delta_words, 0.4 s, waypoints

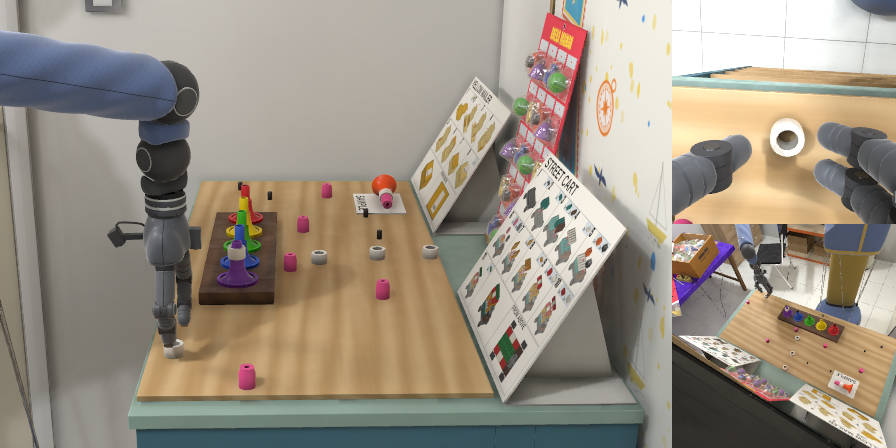R -243 630 1432, 0 100 2, -4 -2 100, 47, tips 0 -36 176, 15 34 178, -15 34 178. Base. Camera 695, 0 31 95, 100 -1 0

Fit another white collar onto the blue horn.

R right 2 down 15 away 1 tipaway 0 close 11t500505500i500495500m500495500 B500501500
